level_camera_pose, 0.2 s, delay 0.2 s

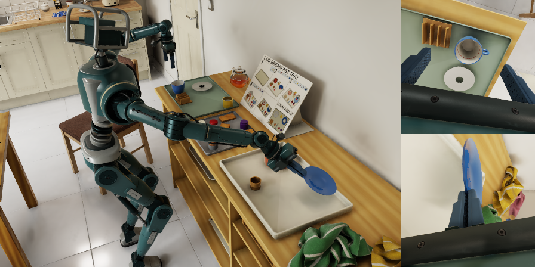R 323 866 1023, 76 61 -22, 58 -79 -18, 3. L -228 761 1928, 0 100 0, -40 0 92, 110. Base. Camera 976, -3 55 84, 100 6 0
R581716506576561478558421482003 L443690732500600500460500592110 B500500500

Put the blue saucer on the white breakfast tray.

R582719502574561471556421476000
